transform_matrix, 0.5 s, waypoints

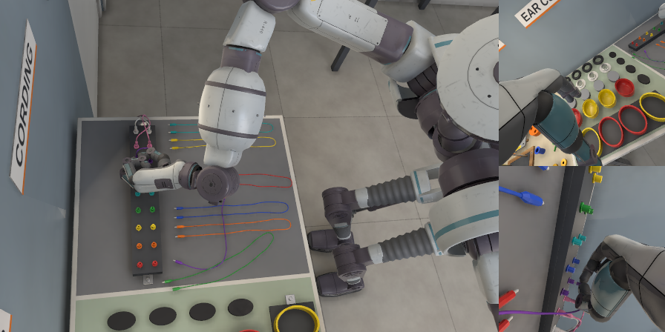R 842 -103 53, 39 -84 -39, 90 43 -3, 0, tips 23 47 133, 27 68 136, 9 55 80. L 435 518 253, 0 0 -100, -100 0 0, 119, tips 21 14 152, 30 -130 154, 6 -130 154. Base. Camera 805 437 1068, -22 -44 -87, -98 11 19
right matrix: -0.191 0.901 0.389 0.842 0.336 0.433 -0.837 -0.103 -0.922 -0.029 -0.385 0.053; gripper: 0.000; thumb: 0.023 0.047 0.133; index: 0.027 0.068 0.136; middle: 0.009 0.055 0.080
left matrix: 0.000 -1.000 0.001 0.435 -1.000 0.000 0.000 0.518 0.000 -0.001 -1.000 0.253; gripper: 0.119; thumb: 0.021 0.014 0.152; index: 0.030 -0.130 0.154; middle: 0.006 -0.130 0.154
base: 0.000 0.000 0.000

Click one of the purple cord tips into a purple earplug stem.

right matrix: -0.191 0.901 0.389 0.840 0.336 0.433 -0.836 -0.102 -0.922 -0.029 -0.386 0.039; thumb: 0.029 0.075 0.115; index: 0.033 0.043 0.117; middle: 0.009 0.056 0.078
left matrix: -0.001 -1.000 0.000 0.435 -1.000 0.001 0.000 0.518 0.000 0.000 -1.000 0.252
